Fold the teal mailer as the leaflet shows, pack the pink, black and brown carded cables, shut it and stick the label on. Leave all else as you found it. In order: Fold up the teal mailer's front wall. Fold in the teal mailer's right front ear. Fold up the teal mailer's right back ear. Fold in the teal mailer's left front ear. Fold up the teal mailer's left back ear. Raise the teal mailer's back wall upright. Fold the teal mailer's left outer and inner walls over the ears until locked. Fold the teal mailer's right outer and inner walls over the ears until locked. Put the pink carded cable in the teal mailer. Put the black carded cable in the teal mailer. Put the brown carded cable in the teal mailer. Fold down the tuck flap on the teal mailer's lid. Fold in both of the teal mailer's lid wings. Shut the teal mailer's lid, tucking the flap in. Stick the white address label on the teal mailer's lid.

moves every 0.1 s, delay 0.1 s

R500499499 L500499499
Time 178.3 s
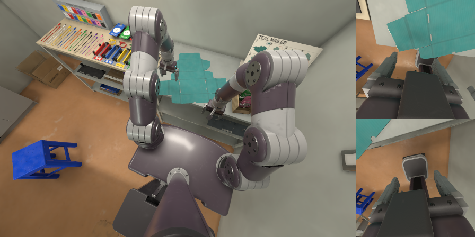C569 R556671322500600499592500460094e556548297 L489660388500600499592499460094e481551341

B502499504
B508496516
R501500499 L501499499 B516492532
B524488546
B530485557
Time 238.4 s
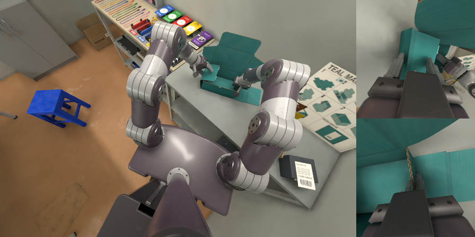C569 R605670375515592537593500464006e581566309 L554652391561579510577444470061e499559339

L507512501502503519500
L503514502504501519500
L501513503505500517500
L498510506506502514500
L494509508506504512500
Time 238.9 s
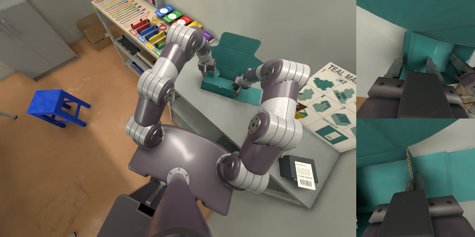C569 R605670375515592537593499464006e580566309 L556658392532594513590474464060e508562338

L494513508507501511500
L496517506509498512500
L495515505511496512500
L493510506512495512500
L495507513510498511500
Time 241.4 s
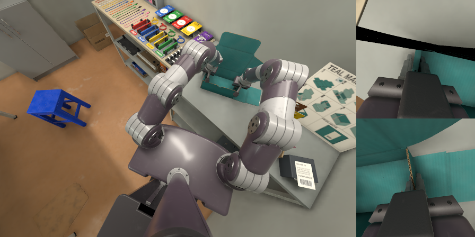C569 R606670375515592536593499464006e581566310 L554669403501593537591514462021e519574339

L502513497499501498500
hold
L501513498500501500500
hold
hold
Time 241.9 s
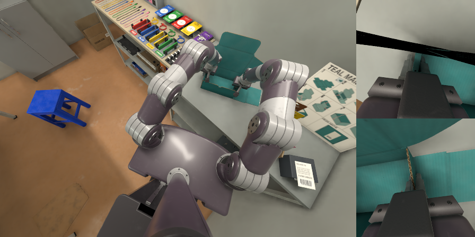C569 R606670375515592536593499464006e581566310 L554670402504594535592510462021e518573340

L500512499502501501511
hold
hold
L500512499
hold
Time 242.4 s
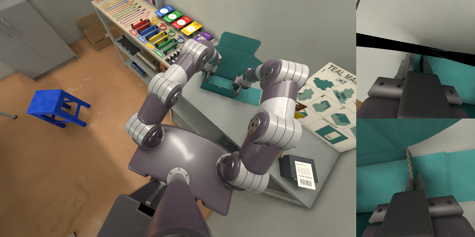C569 R606670375515592536593499464006e581566309 L554670402504594534591510461032e518573339

L499514500503500502500
L498515500504500504500
hold
L500514500503499501500
L501505499501499497500
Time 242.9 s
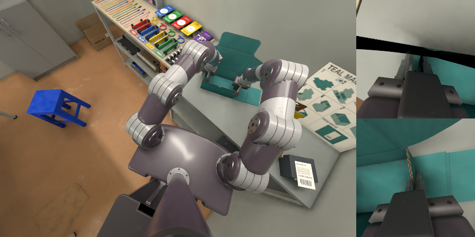C569 R606670375515592536593499464006e581566310 L554670402502594535591513460032e519574339

L503497499499498494500
L502495500495498495500
L502494499491499497500
L502496496489500499500
L500499494490500500500
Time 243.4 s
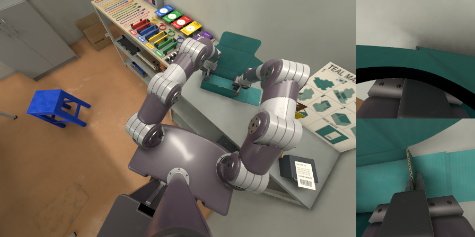C569 R605670374515592536593499464006e580565308 L554668401507597523592503461032e516574341

L499500495
hold
L500499499500500500500
hold
hold
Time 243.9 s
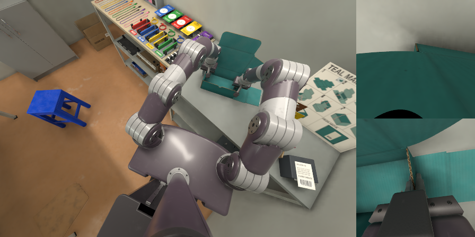C569 R605670374515592536593499464006e580565308 L554668400507598517592500461032e516575342

hold
hold
L499500499
L499500500
L499500500
R499503499
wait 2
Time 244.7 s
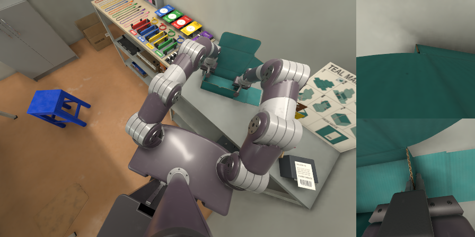C569 R605670374515592536593499464006e580565308 L554669400507598517592500461032e515575342

R499503499500500500540 L499499499500500500477
R499502499500500501540 L498498499499499500500
R499495498500500502540
R499485496501500502515
R498472496501499503500
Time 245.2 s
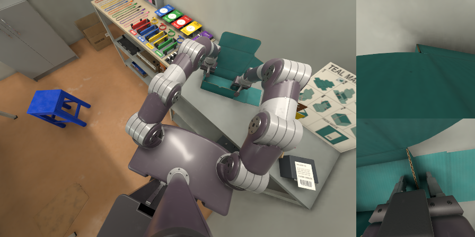C569 R605667373513592536593501464060e580563307 L553668400507599516592500462013e515575342

R497463495501499504500 L499498498500500500495
R497459495501499505500 L500496498
R499460495500499505500 L499493499
R506464492500499505500 L492494502
R514472489501499505500 L484498506
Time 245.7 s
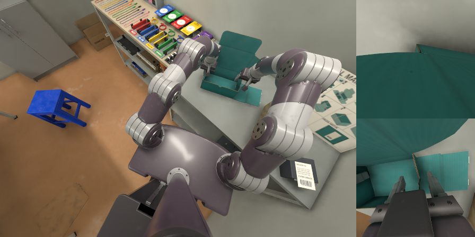C569 R605647371505592538593510466060e580551298 L552667400506599516592500461013e514574342

R524486486501499505500 L476499509500500498500
R531498484500499504500 L469499511499500497500
R535504483500499504500 L466499512498500497500
R535505483500499504500 L465499513498500496500
R531505484501499504500 L465499513498500494500
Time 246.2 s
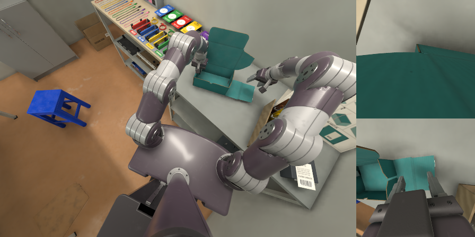C569 R622646363496592539593518468060e591552293 L537667406512598514592494461013e504571346

R526506487501499503500 L465499512497500493500
R513514492499499503500 L471499510497500494500
R501524498497500504500 L479499507498500496500
R496532501497500505500 L489500504499500498500
R496535502497499505500
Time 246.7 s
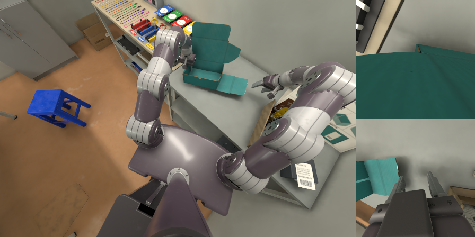C569 R628656360487592537591525468060e600561295 L524667412521597510591485461013e494572351

R496533500497499504500
R494526501498499503500 L500498498
R486515505499500502500
R478504508
R478492507
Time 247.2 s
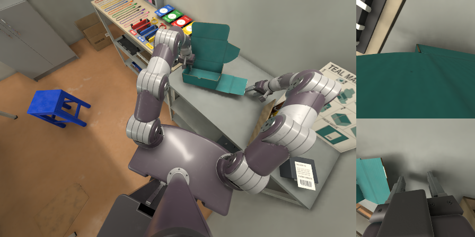C569 R622668362482593533590529468060e600569300 L524667411520597510591485461013e493571351

R484483505
R485477505499500499500
R482474506498500497500
R476470508498501494500
R473471509497502493500
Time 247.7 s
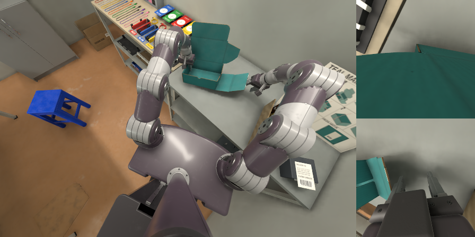C569 R613656366487594531591524467060e591559300 L524667411520597510591485461013e493571351

R481480506498501495500 L500499499500500499500
hold
hold
hold
R486496503502502507500 L500499498501500502500
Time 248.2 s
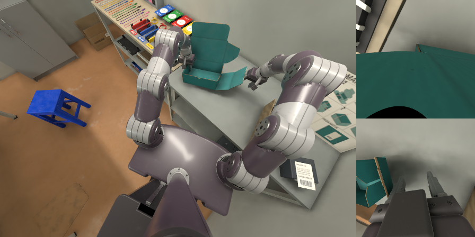C569 R608651368491595530592520465060e587556300 L524667412521597510591484461013e494572351

R471493507505505514500 L500499498502500504500
R468495510508504516500 L501501498502500506500
R471500511510502516500 L501502498503500507500
R473504510511502516500 L502502499503499507500
R475506510512503515500 L501501499503499506500
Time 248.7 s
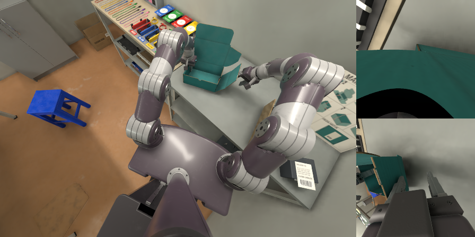C569 R593651374468584544580549465060e587558300 L525668411511598514592496460013e498572349

R477509509512503515500e505515505 L500500499502499504500
R479509508512503514500e506517506
R479502508508502510500e500511505 L500499499
R476494508e492502504 L500499499500500500500
R473490510499499498500e483494504
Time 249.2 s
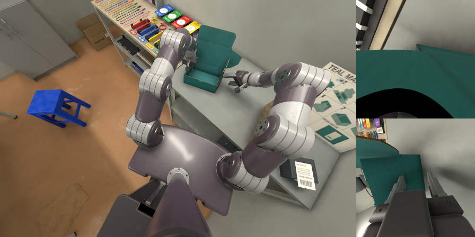C569 R581653379456569558567568470059e586562302 L525668411508599515592499460013e498571349

R471492510496498493500e478490508 Le501503501
R473499511492497489500e477494511
R481508509489497486500
R490512507488497485500
R496513505488497485500
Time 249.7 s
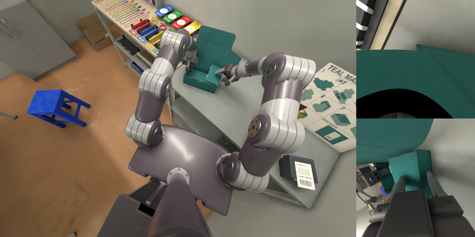C569 R571654384469584544581548465060e575560307 L525669411507598516592500460013e499572349

R500514503489499484500
R503513502491500483500
R508510503494498485500
R512508503496496487500
R511513503497499486500
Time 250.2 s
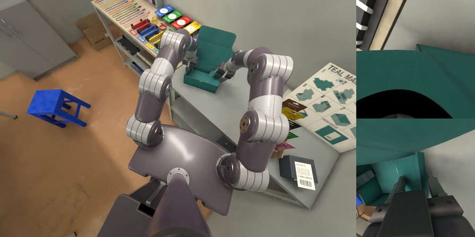C569 R573660386491595529591519464060e569565313 L525669411507598516592500461013e499572349

R508517503499503485500
R508515499500504484500
R510509498500504483500
R512507505500502485500
R514507513499500489500
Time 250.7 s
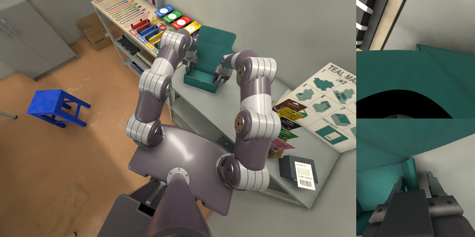C569 R578667388519594527591493460060e563571316 L525669411507598516592500461013e499572349

R510504510499499493500
hold
hold
R502501498
R502501498500500500460 L499499498500501500519
R503503498500499500460
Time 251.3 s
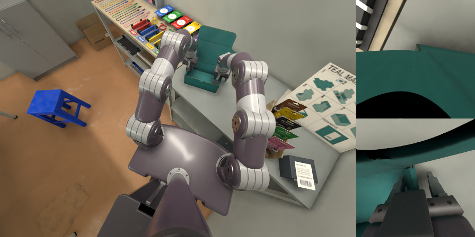C569 R580668391524593527591488461060e562574318 L525669411507598516592500461013e499572349

R505504497500498499464 L498499499
R503505496499499497500
R502504497497500495500
R502504497497500494500
R503504497497500494500
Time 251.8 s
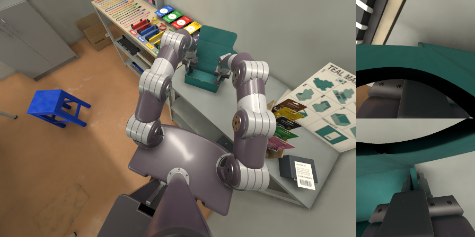C569 R581668391525593528592487462021e562575318 L525669411507599516592500461032e499572349

R503504497497500495500
R502504497
R502507497
R502511497
R502513497
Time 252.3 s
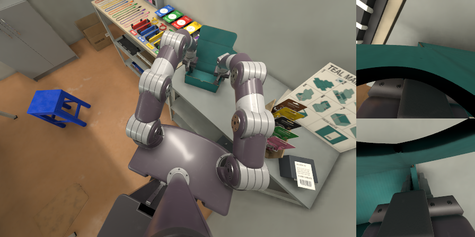C569 R581669391528592527591483463022e562576319 L525669411507598516592500461032e499572349

R501514497498501498500
R501514497498500499500
R500514498499500500500
R500515498500500501500
R499515498500499502500
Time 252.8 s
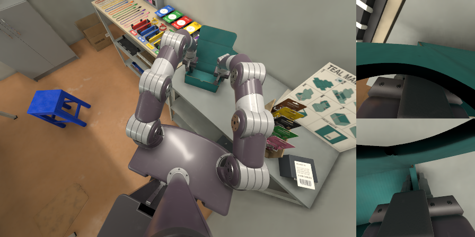C569 R581670392526593527591486462021e563577320 L525669412507598516592500461032e500573350

R499515498500499502500
R499514499501499501500
R500514499
hold
hold
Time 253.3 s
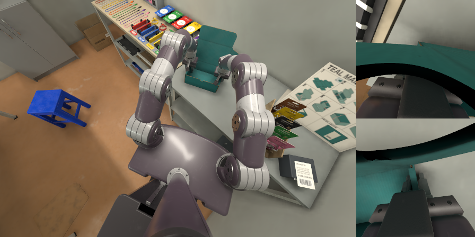C569 R581670392522594527591490461020e563577320 L525669412507598516592500461032e499573350

hold
hold
L501500501
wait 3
R500514499500498499512
hold
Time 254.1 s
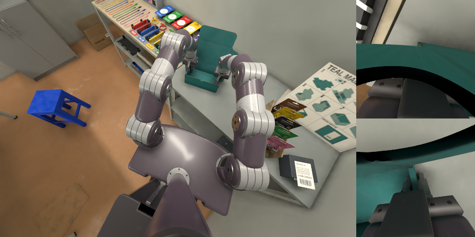C569 R581670392522594527592490462029e563577320 L525669412507598516592500461032e500573350

R501514499501499499500
hold
R502514499501500498500
R503515499500500496500
R503515499501500495500
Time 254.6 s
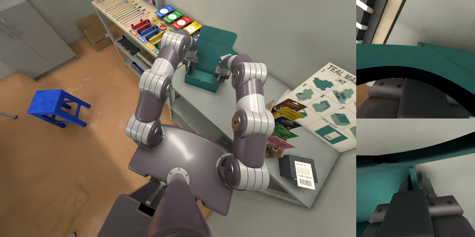C569 R581671392522594526592488462032e563577320 L525669412507598516592500461032e500573350

hold
R501510499502500500500
R499502500503500503500
R499497500502501506500
R499495501497501509500 L500498499
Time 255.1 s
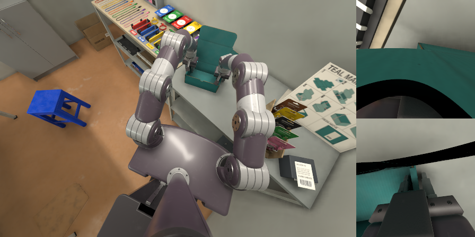C569 R580670391518595526592492462032e564575318 L525669411507599516592500461032e499573349

R498496500494501510500
R496498496493500508500
R496499495495500505500
R498499496
R499499498499500501500
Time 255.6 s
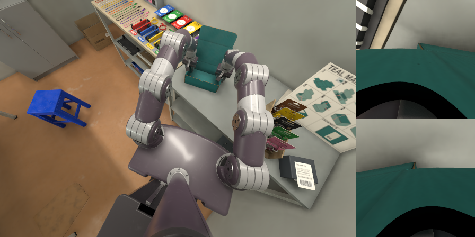C569 R579669390507598516592500462032e567579319 L525669411507599516592500461032e499572348

hold
hold
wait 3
R501500498
hold
hold
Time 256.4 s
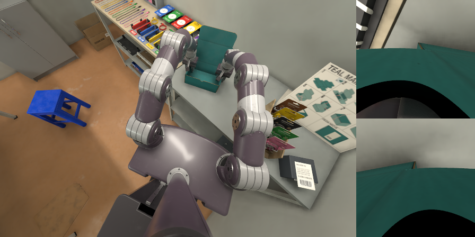C569 R579670390507599515592500462032e567580320 L525669411507599516592500461032e499572349

hold
R502498498501500500478 L503499500500499500478
R504498497 L505499500
R504498491 L505499493
R504499482 L503499484
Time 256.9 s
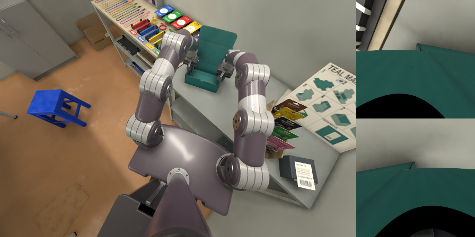C569 R580669388507598516592500462014e567577319 L527669410507599516592500461014e500572348

R503499472 L502499472
R503499464500500500500 L502499465500500500496
R504499460500501500500 L503499462500501500500
R504499461 L503499463
R504499469 L502500470
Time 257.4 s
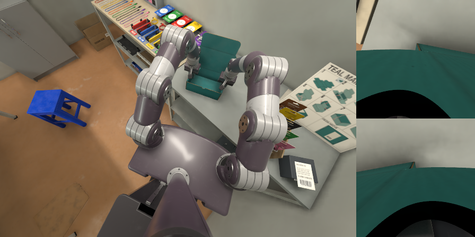C569 R581669371507598517592500461014e568563312 L528669394507598516592500461013e502562341

R503500478 L501500478
R501500487e502497496 L500500488e503494498
hold
hold
hold
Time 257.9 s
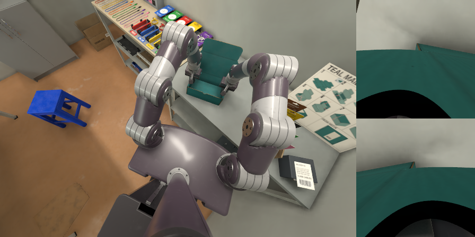C569 R582670365507598516592500461014e569561309 L529669388507599516592500461013e503559339

R500499499500500500529 L499499499500500500529
hold
hold
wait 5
R500499500 L500499498
hold
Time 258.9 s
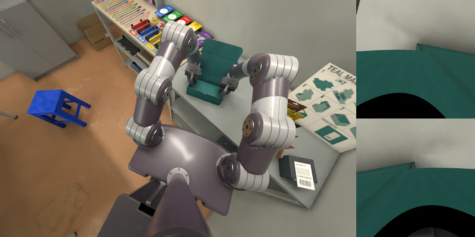C569 R582670365507598516592500461043e569561309 L529669388507599515592500461042e503559338

hold
L499499499
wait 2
R499496499 L500496499
R500491499e501491503 L500491499e501493501
R500485499e501492503 L500485499e501486501
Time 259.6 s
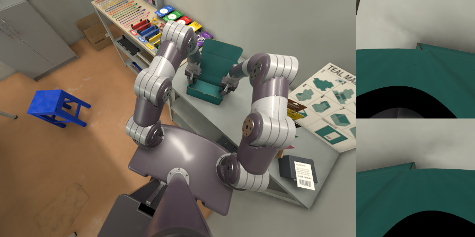C569 R582669366507598516592500461043e569560309 L529668388507599515592500461042e503558338

R500480499e501482502 L500480499e501481501
R499476498e500476502 L500476498e500479500
R499471499e500474500 L500470499e500474499
R500473499e500477500 L499473499e500477500
R500475499e501478500 L499475499e500478500
